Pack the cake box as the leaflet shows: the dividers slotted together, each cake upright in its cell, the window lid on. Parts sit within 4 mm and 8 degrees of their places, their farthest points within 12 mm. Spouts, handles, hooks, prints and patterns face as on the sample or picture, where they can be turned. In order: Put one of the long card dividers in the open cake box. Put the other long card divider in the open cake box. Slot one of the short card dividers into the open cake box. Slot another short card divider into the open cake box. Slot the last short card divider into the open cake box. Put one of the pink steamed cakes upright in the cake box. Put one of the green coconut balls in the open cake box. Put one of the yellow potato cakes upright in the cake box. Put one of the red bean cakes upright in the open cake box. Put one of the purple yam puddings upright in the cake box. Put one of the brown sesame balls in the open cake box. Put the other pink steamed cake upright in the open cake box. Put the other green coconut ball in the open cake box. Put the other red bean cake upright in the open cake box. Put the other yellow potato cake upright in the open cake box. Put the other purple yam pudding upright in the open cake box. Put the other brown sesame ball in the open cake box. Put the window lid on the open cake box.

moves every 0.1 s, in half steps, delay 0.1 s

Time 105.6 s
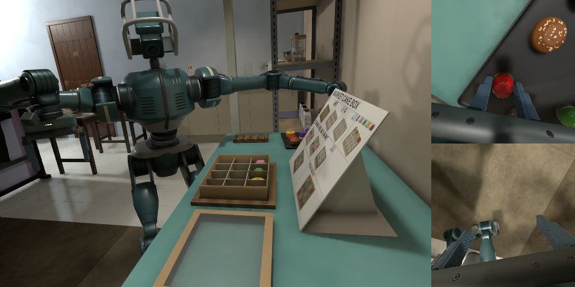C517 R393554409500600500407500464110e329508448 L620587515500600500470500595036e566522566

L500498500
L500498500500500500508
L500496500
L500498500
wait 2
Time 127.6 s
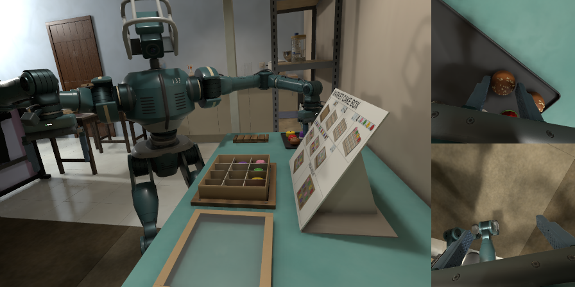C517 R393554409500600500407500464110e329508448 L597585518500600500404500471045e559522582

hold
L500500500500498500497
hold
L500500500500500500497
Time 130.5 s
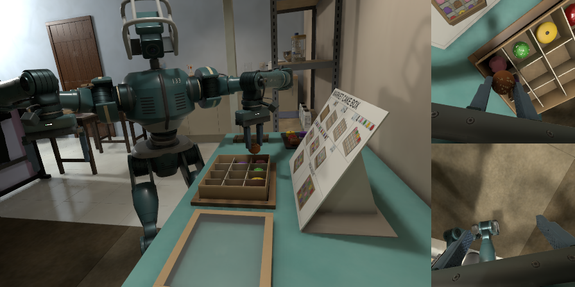C517 R393554409500600500407500464110e330508448 L526568457500600500413500450037e567518523

L439512447498494500500
L454512461
L476508480
L492504494500500500500
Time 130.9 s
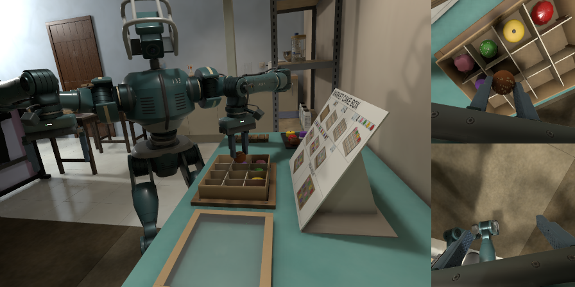C517 R393554409500600500407500464110e330508448 L514570447500600500415500448037e561518506

hold
L502500500
L502500500
L504512500
L504526500
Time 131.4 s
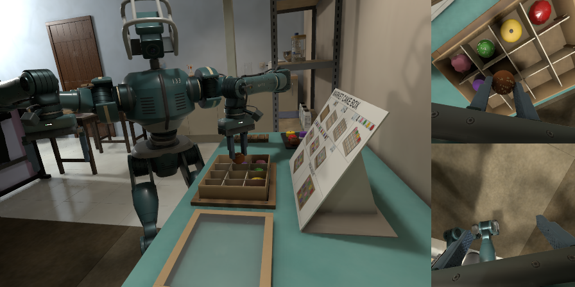C517 R393554409500600500407500464110e329508448 L513570446500600500415500447037e560518505

L504544500
L500554500
L500550502
L500538502500500500507
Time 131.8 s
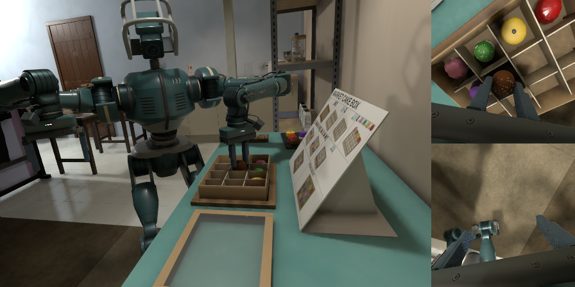C517 R393554409500600500407500464110e330508448 L514579446500600500415500447037e560522505

L500520500
hold
hold
hold
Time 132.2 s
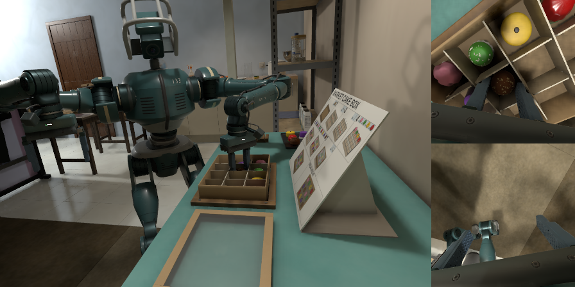C517 R393554409500600500407500464110e330508448 L514584446500600500415500447044e560525505

hold
L500486500
L500472500e500478498
L500452500e500474500
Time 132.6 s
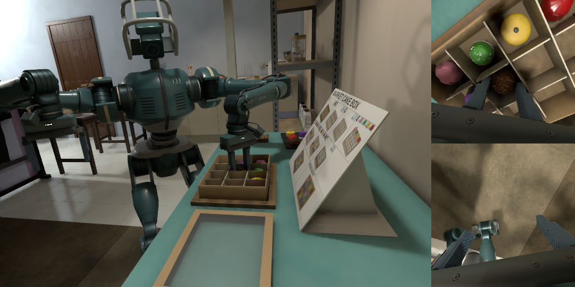C517 R393554409500600500407500464110e330508448 L514582446500600500415500447044e560524505

L506444504500498500510e504474508
L538456526
L573476551
L591488565
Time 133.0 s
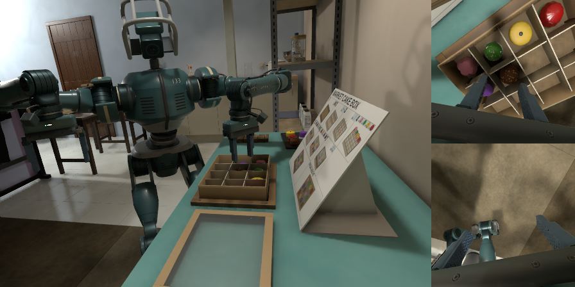C517 R393554409500600500407500464110e329508448 L519572450500600500415500447054e562519509

L593488567
L593488567
L595490565
L593490565
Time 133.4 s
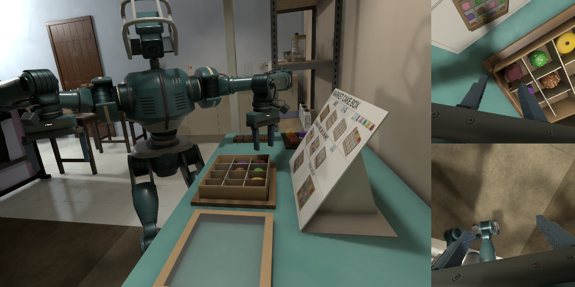C517 R393554409500600500407500464110e329508448 L539570464500600500415500447054e569520531

L593490565500500498500
L595492567
L597494567
L595496567
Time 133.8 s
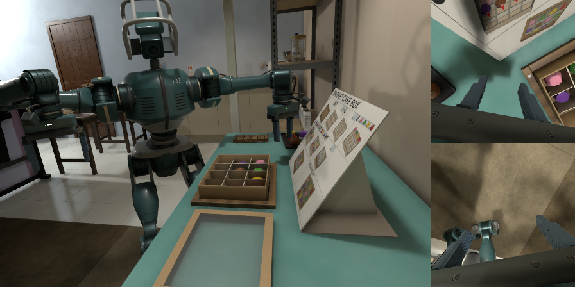C517 R393554409500600500407500464110e329508448 L559568478500600499415500447054e569521551

L595496567
L593496565
L595496567502500498500
L595496567
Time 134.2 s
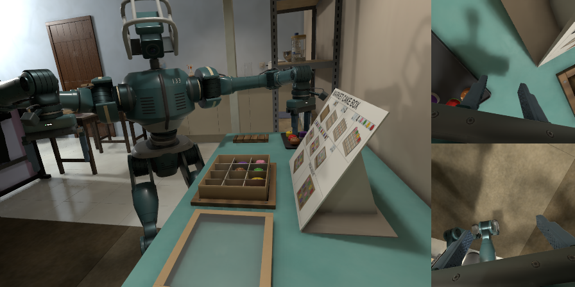C517 R393554409500600500407500464110e329508448 L579567493500600500415499447054e566521565

L597496567
L595496567
L593496567
L595496567
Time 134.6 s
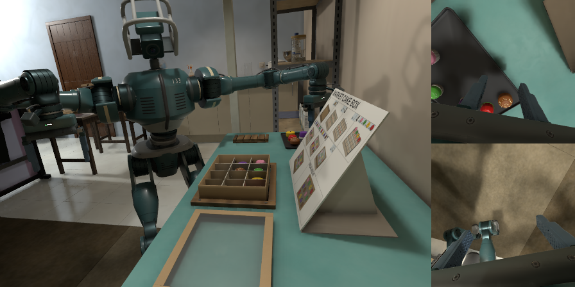C517 R393554409500600500407500464110e329508448 L600566507500600500415500447054e564521572

L595498567
L595498567
L593500567
L587514561
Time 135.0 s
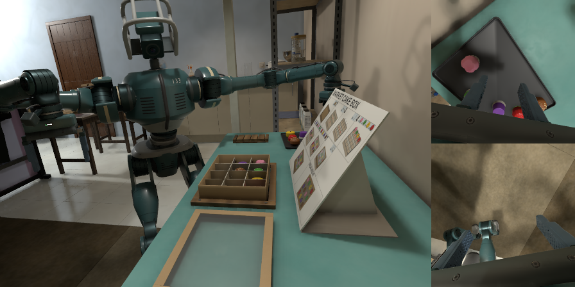C517 R393554409500600500407500464110e329508448 L620566522499600500415499447054e564521572

L579530555
L550544533502500498500
L522546512
L506530500
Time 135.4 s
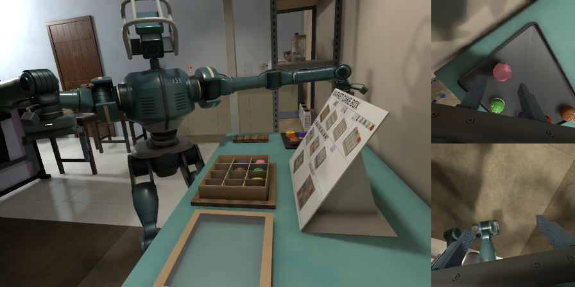C517 R393554409500600500407500464110e329508448 L633573531499600500415499447054e566522565

hold
hold
hold
L500500500
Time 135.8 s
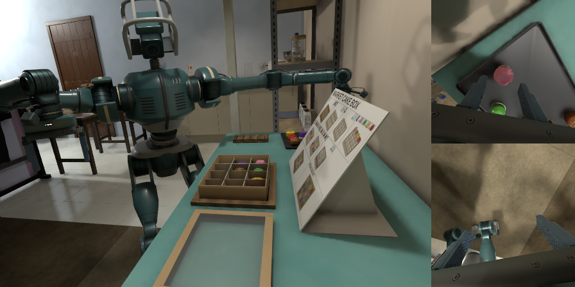C517 R393554409500600500407500464110e329508448 L633575531500600500415500447054e566522565

hold
L500506500
L498518500
L498530500500502500497
L500538500
L500540498500500500497
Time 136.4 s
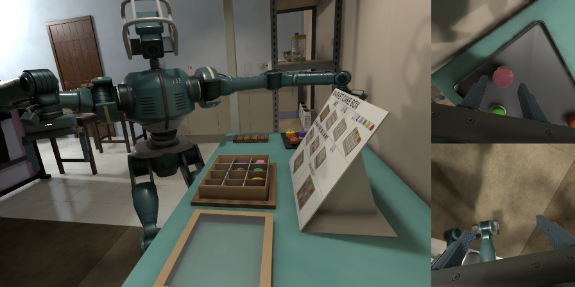C517 R393554409500600500407500464110e330508448 L633579531500600500415500447051e566522565

L500536500
L500522500
L500510500
hold
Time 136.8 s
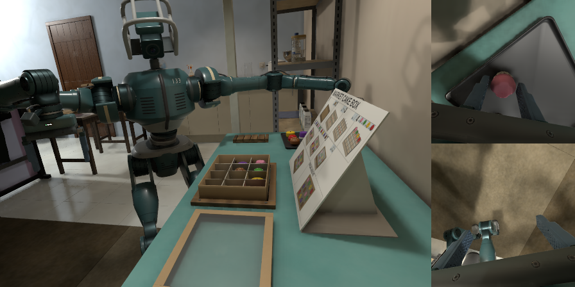C517 R393554409500600500407500464110e329508448 L633586531500600500415500447048e566523564

hold
L500500500500500500497
hold
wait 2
L500500500500500500497
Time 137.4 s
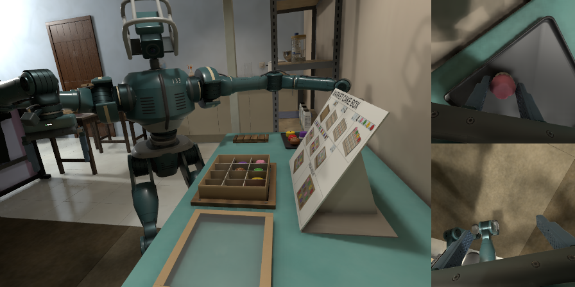C517 R393554409500600500407500464110e330508448 L633586531500600500415500447045e566523564

hold
L500500500500500500497
hold
L500500500500500500497
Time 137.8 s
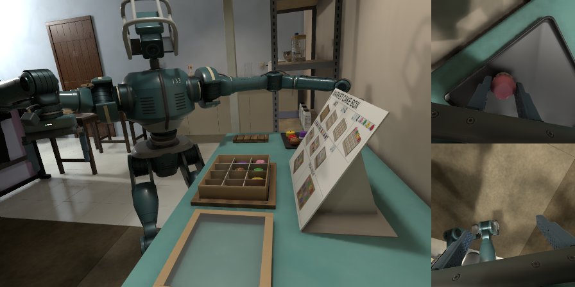C517 R393554409500600500407500464110e330508448 L633586531500600500415500447039e566523564

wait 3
L500500500500500500497
L500500500500500500496
L500500500500500500508
hold
L500498500500500500508
hold
L500498500
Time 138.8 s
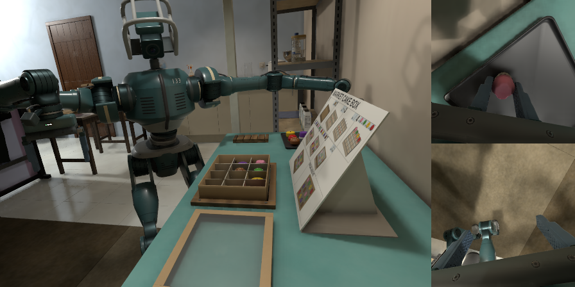C517 R393554409500600500407500464110e330508448 L633586531500600500415500447035e566523564

L500498500
hold
hold
hold
L500474500
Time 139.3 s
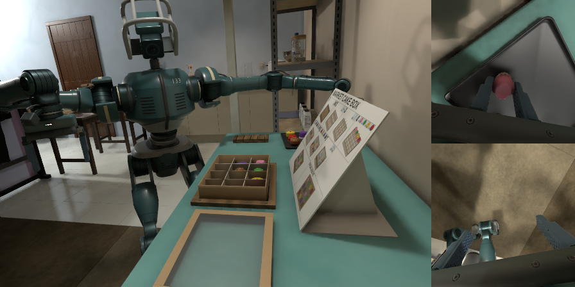C517 R393554409500600500407500464110e330508448 L633586531500600500415500447034e566523564

L498448498
L490428490
L476426480
L448450457500500500500
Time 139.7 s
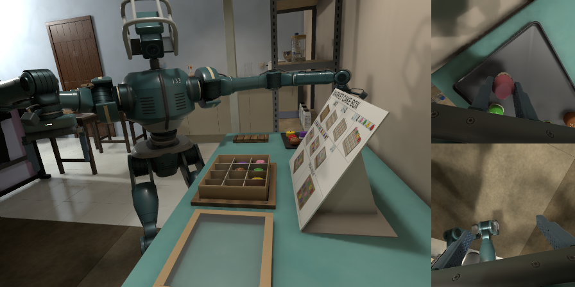C517 R393554409500600500407500464110e329508448 L632574530500600500415500447034e566522566

L423480439
L411498427
L409500427
L407502425498500502500
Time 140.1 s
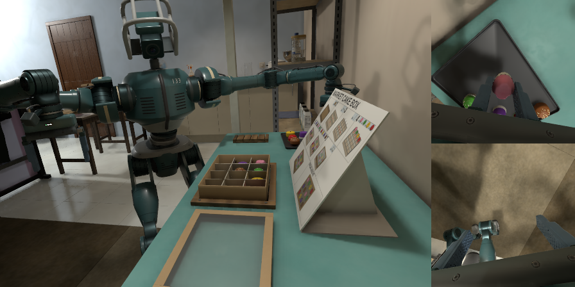C517 R393554409500600500407500464110e330508448 L616570517501600501415501447034e564521571

L407500425
L407500425
L409502425
L409502427
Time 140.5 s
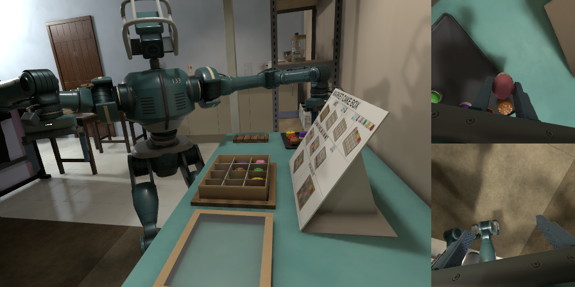C517 R393554409500600500407500464110e330508448 L597569501501600500415501447034e565521570

L409500425
L409498427
Re500502500 L409500425e515502442
L409500425498500502500
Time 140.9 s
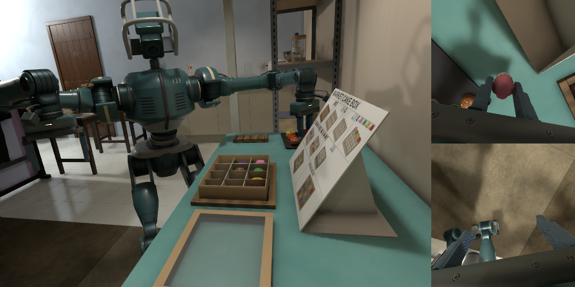C517 R393554409500600500407500464110e330508448 L577569486501600501415501447034e567522561

L409498427
L409500427500500502500
L411500427
L409500427500500502500
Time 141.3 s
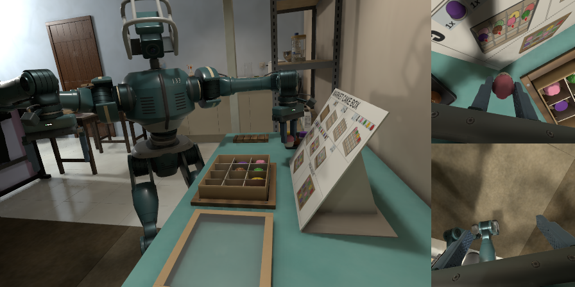C517 R393554409500600500407500464110e330508448 L558569470501600500415501447034e570523546

L409498427
L411498427e485498404
L411498427
L411500429
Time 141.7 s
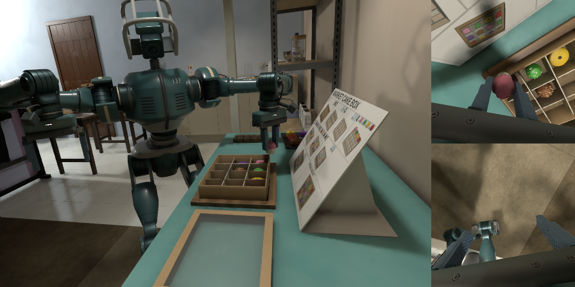C517 R393554409500600500407500464110e330508448 L539569454500600501415501447034e568524526

L411500427
L411506427
L413510431e451502413
L429514443e455498429
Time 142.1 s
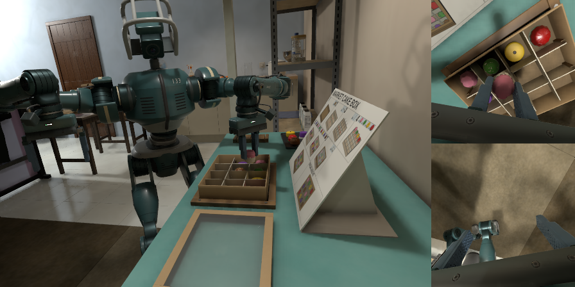C517 R393554409500600500407500464110e330508448 L520570439500600501415501447034e560525505

L448512457
L472508478
hold
hold
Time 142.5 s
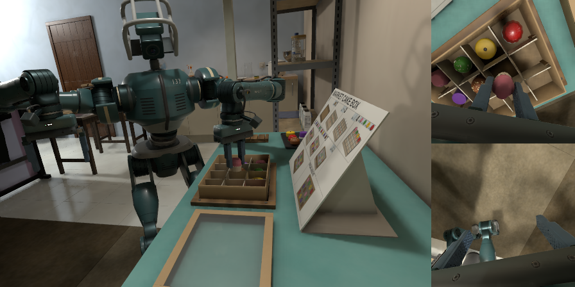C517 R393554409500600500407500464110e330509448 L510572431500600500415501447034e552525493

hold
L502514500
L502526500
L502536500500500498500
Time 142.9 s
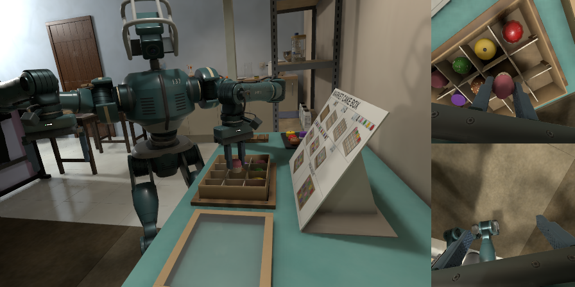C517 R393554409500600500407500464110e330509448 L510573431500600500415500447034e552526493

L500540500
L498542500
L500538500
L500530502
